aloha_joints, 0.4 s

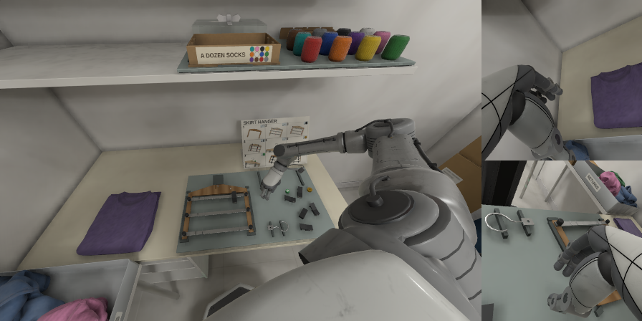R joints 38 74 -70 101 118 -52 -94, 446 -382 832, 1 1 -100, -26 96 1, 36, tips 14 25 134, 26 77 136, 7 76 136, -11 43 71. L joints 1 76 13 136 65 -82 42, 495 449 1172, 0 0 -100, -100 0 0, 104, tips 9 10 133, 25 -112 135, 6 -113 135, -11 -113 131. Torso joints 835. Base. Head -29 46. Camera 125 -39 1535, 61 -33 -72, -48 -88 0
[0.021, 1.334, 0.224, 2.367, 1.134, -1.431, 0.733, 1.00, 0.009, 0.010, 0.133, 0.025, -0.112, 0.135, 0.006, -0.113, 0.135, -0.011, -0.113, 0.131, 0.670, 1.299, -1.226, 1.757, 2.052, -0.913, -1.634, 0.34, 0.014, 0.025, 0.134, 0.026, 0.077, 0.136, 0.007, 0.076, 0.136, -0.011, 0.043, 0.071, 0.835, 0.000, 0.000, 0.000, -0.499, 0.798]

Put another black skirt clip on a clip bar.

[0.024, 1.336, 0.225, 2.366, 1.138, -1.433, 0.733, 1.00, 0.009, 0.010, 0.133, 0.025, -0.112, 0.135, 0.006, -0.113, 0.135, -0.011, -0.113, 0.131, 0.660, 1.359, -1.260, 1.675, 2.068, -1.165, -2.055, 0.35, 0.014, 0.025, 0.135, 0.026, 0.076, 0.136, 0.007, 0.076, 0.136, -0.011, 0.044, 0.070, 0.834, 0.000, 0.000, 0.000, -0.499, 0.798]
